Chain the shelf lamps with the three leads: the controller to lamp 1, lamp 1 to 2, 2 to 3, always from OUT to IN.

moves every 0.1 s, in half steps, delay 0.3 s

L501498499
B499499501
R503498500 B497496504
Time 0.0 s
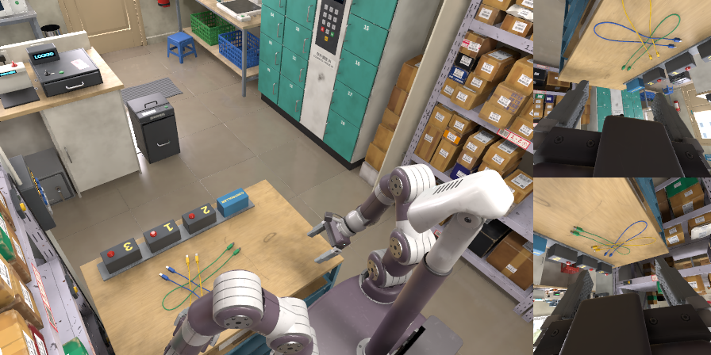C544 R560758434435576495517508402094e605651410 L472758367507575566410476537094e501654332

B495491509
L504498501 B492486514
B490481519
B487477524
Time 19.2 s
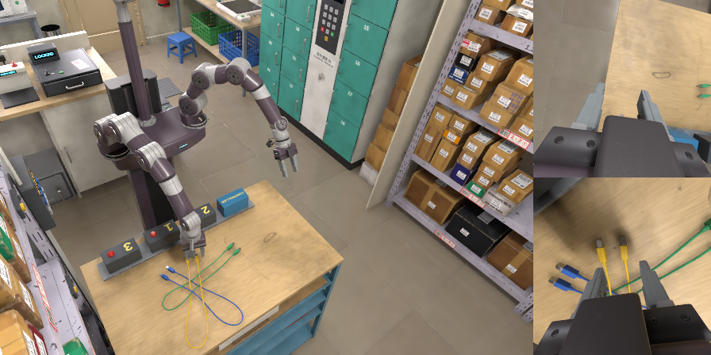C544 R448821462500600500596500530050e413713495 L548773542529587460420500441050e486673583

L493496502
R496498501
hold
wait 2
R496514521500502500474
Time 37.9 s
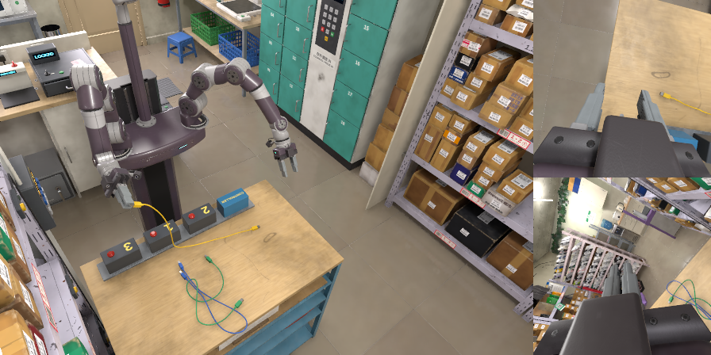C544 R404720438555510417447581475007e365653516 L548772542530587460420500441050e485673583

hold
hold
hold
hold
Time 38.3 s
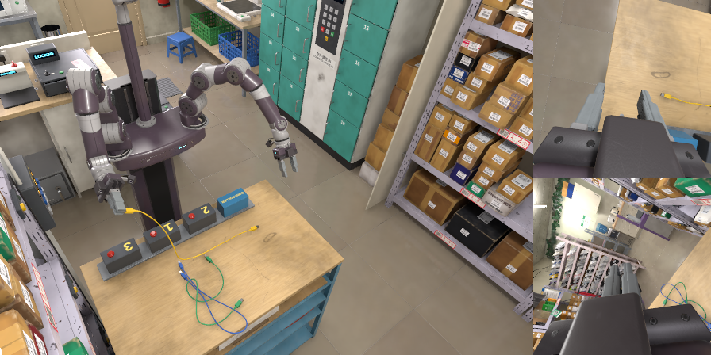C544 R401721436553511416446581477007e365653515 L548772542530587460420500441050e485673583

L477514483500482503500
L453530465500462506500
L434544453500448506500
L427548446503442506500
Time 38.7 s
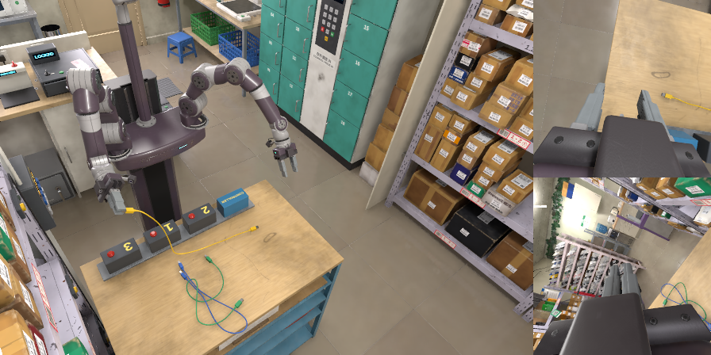C544 R401721436553511416446581477007e365653515 L547773542530587460420500440050e485673582

L424550446504440504500
L424550446504440504500
L426550448504438501500
L424550449506438500500
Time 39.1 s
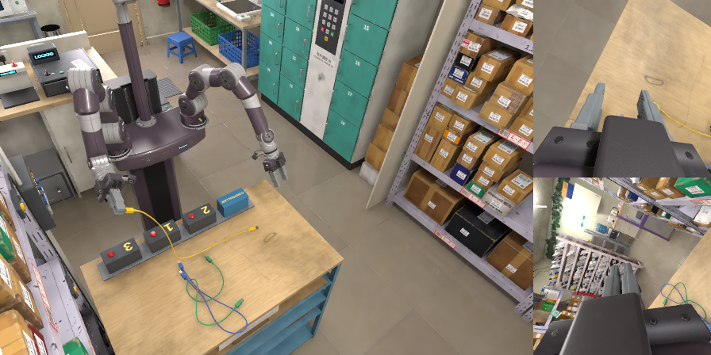C544 R401721436553511416446581477007e365653515 L534782531539588474449497414050e479675567

L424548449504440499500
L424550449503440497500
L424554449500438497500
L427560452500438497500
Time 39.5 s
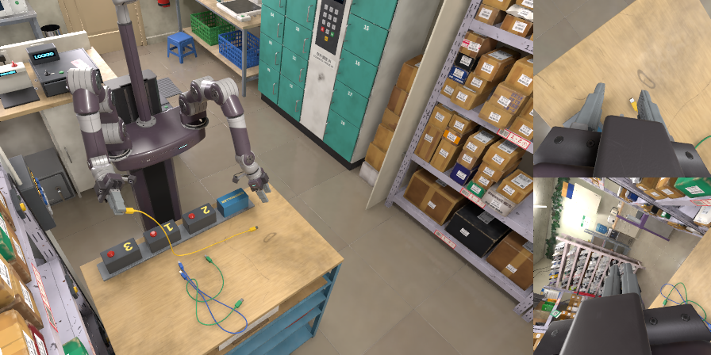C544 R401721436553511416446581477007e365653515 L517795518545589499497500400050e471683547

L441572463501440496500
L459580477501444496500
L477576492501454496500
L492562503501466496500
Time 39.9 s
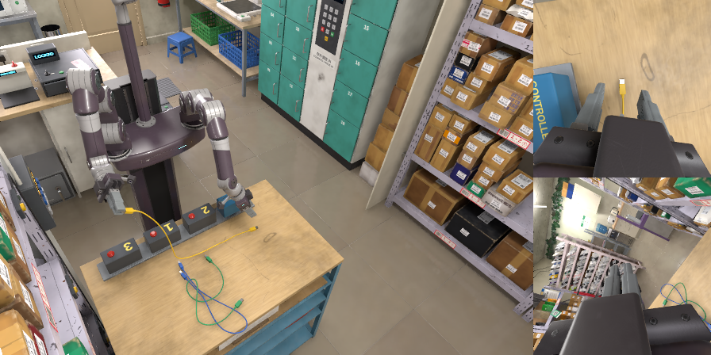C544 R400721436553511416446581477007e365653515 L502808508543588520541501409050e462701533

L500534506500480497500
L503510506
L503500503497500500500
hold
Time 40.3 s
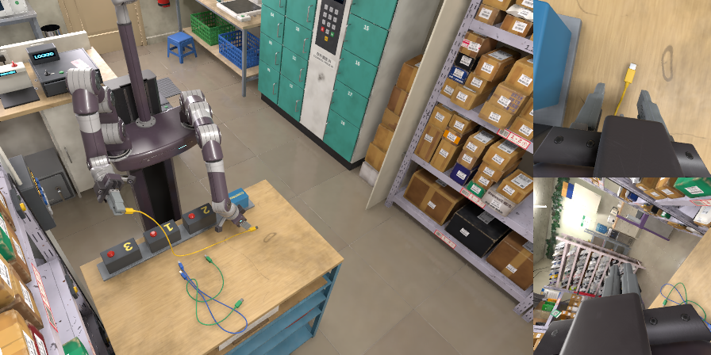C544 R401721436553511416446581477007e365653515 L498820506539586533563501423050e461718529

hold
L500498503
hold
hold
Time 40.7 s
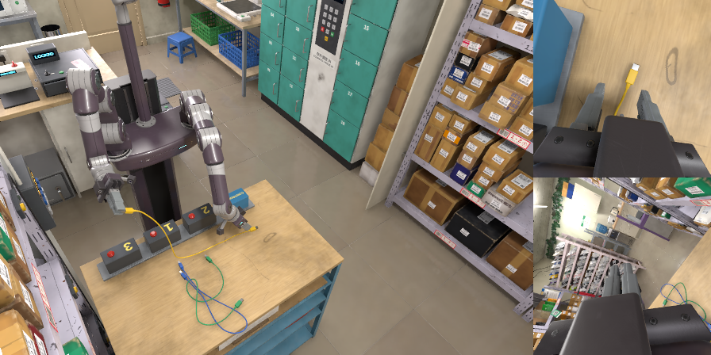C544 R400721436553511416446581477007e365653515 L499821506538587532564500423050e461718529

L517512505500510500478
L534526511500522500500
L541534515500526500500
L538532512499524501500
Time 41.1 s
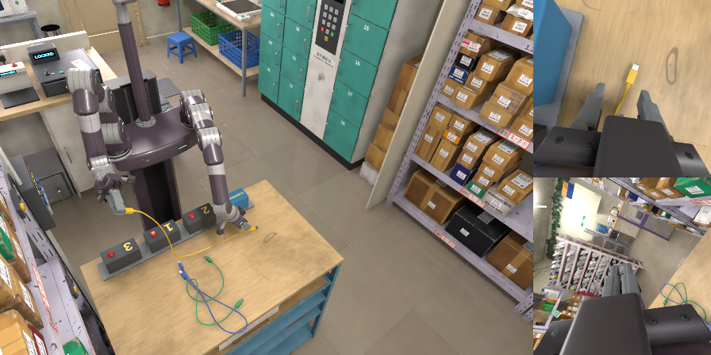C544 R401721436553511416446581477007e365653515 L499821506539587532564500423049e462718529

L526530508497518500500
L514528505
L504524504
L501518501
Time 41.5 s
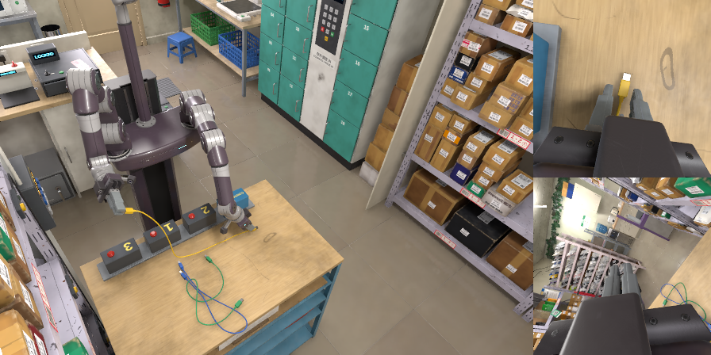C544 R401721436553511416446581477007e365653515 L507828508543587525550500413028e466722531

L499510501500502500500
hold
hold
L499502501500500500500
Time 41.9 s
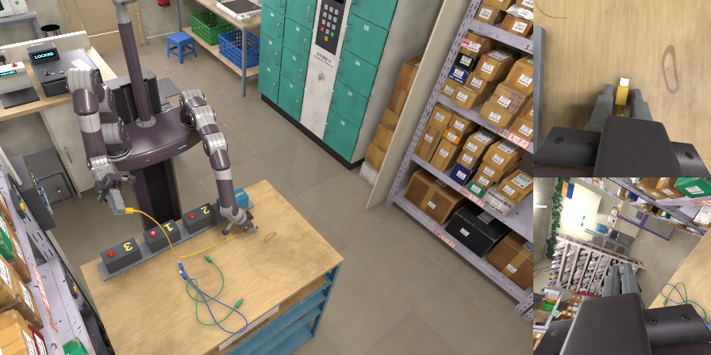C544 R401721436553511416446581477007e365653515 L508833509544587524548500412028e466726531

L499502501500500500472
hold
hold
hold
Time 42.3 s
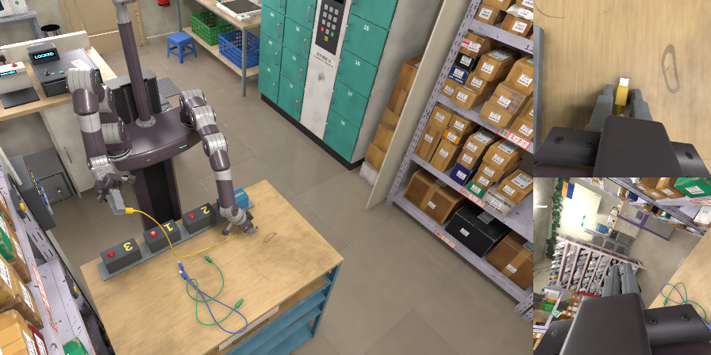C544 R401721436553511416446581477007e365653515 L508833509544586523547500412022e466726531

R501498504501500501500 L499498504
R506504508506494508500 L499476504
R512508514509490517500 L500446503
R516514521513486524500 L500420506497502500500
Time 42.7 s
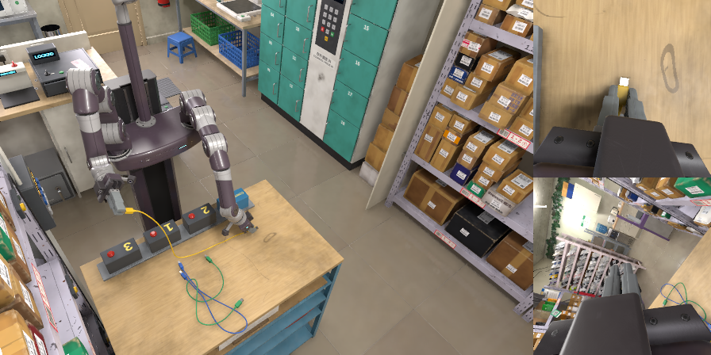C544 R401721436553512416446581477007e365653515 L508833509544587523547500412015e466726531

R519518524516484529500 L500406511494506500500
R520520525518484534500 L503390517486518500500
R520520525518486536500 L503378520477532503500
R520520525516488538500 L500380523472540506500
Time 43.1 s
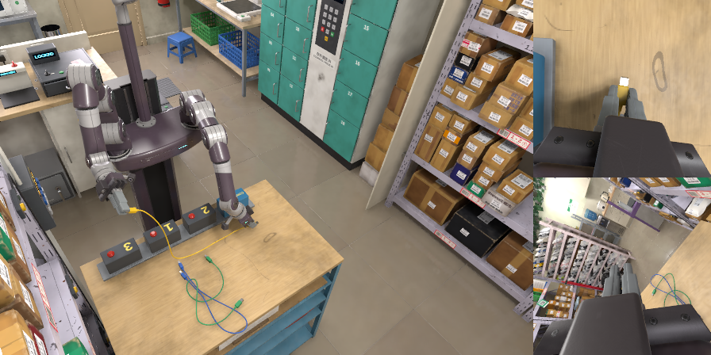C544 R404725439557528423436574479007e364650521 L508819509545587520545497411015e466711532

R520518525513492538500 L496392521469542509500
R519520527513494538500 L493404519472540512500
R519522527515496539500 L492412517478538512500
R517522522512496539500 L493418516483536512500
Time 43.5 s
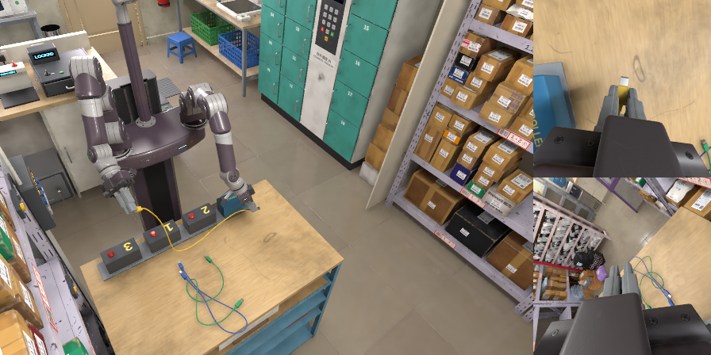C544 R409730444551553432418554481007e365648527 L508792513542590487517478404015e466682547

R516522521512498539500 L495424517487534510500
R516520524513498535500 L496428516492530509500
R515518525515498534500e511520508 L497432514496528504500
R510516521510498530500e516516498 L496442513500524503500e502470516
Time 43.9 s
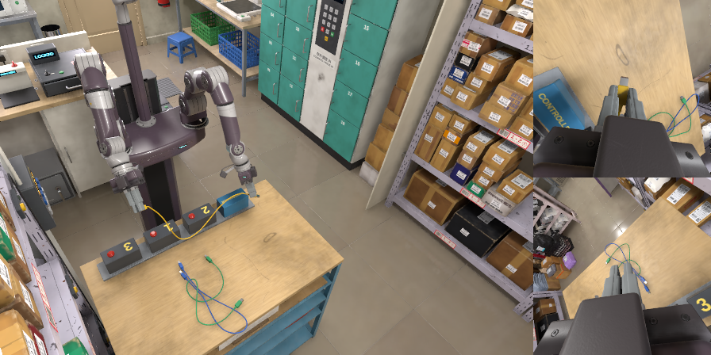C544 R412734448537570438407533483007e368648530 L507777516532590469496468405015e465667564

R509514517509498525500 L496452513504518501500e491468524
R506510514507498521500 L497458514507514498500
R506510514507498518500 L499458516508512494500
R506508514509498517500 L499448518514514488500
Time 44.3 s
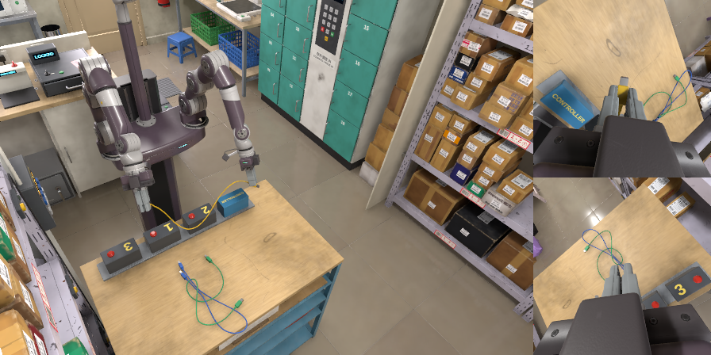C544 R415737452521581445402514483007e371650530 L506765519523590464481467407015e464658570

R506508514509498517500 L500434523520516483500
R503502508504498510500 L503426525522516474500
L506426525522514469500
R497498503 L506436520518510470500
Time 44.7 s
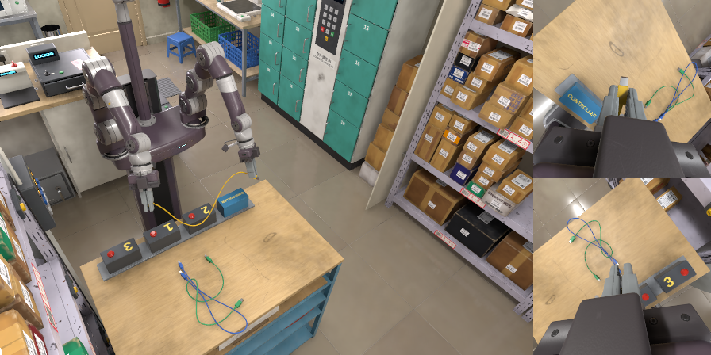C544 R417739454511586451402502482007e374651527 L506754522527591470470478407015e458652576

L506450514515506476500
L504472507508502486500
L501488501
L499498501
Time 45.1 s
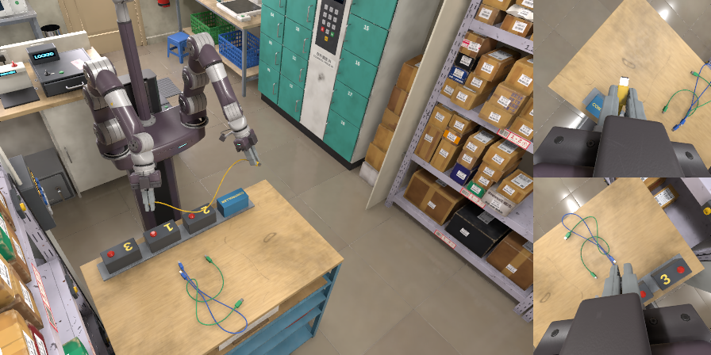C544 R417740455510587451402501482007e375651527 L508741526543588479460498408015e450648582

hold
hold
hold
R499498501 B494502493
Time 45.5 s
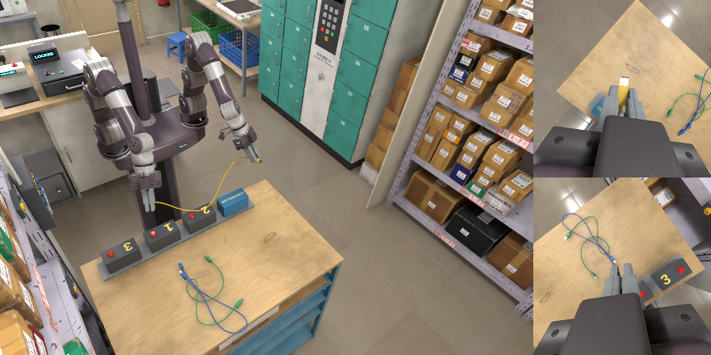C544 R417740455510587451402501482007e375651527 L508740526545587480460500408015e449647582

B481508479
B466514463
B457519453
B456519452
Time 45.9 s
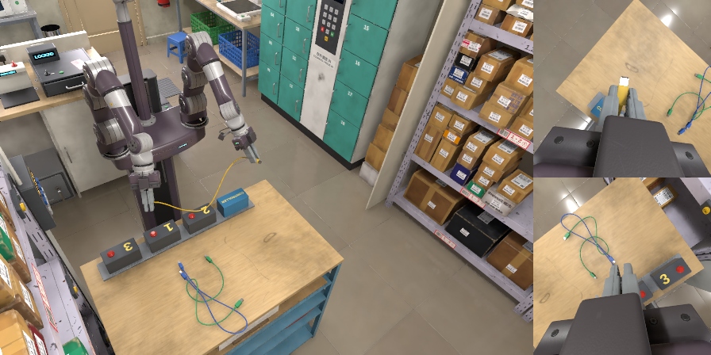C544 R414740455508587451401501484007e372651531 L506741525545587479458500409015e448647584

B463516460
L508504493 B477509475
hold
hold
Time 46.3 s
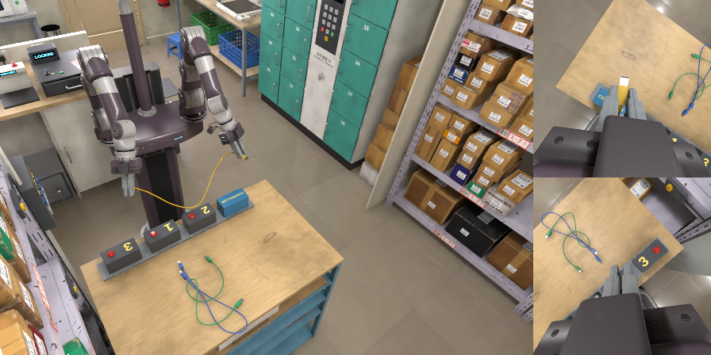C544 R390738476503586449400501497007e361651552 L491739533542586472447499416015e443647594

R501506484502500501500
R494498501
hold
hold
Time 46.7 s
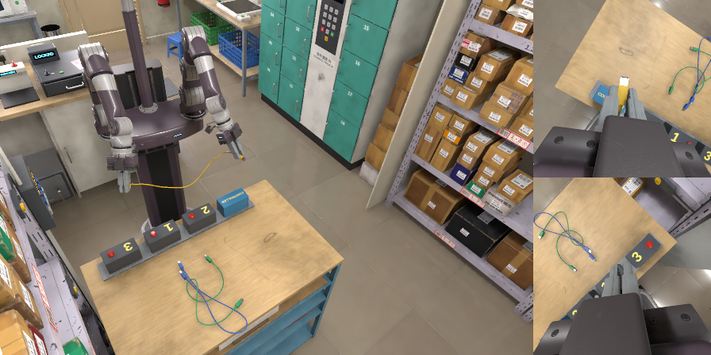C544 R390740473501587450400500499007e360651553 L492741529541587473445500416015e443648595

hold
hold
hold
hold
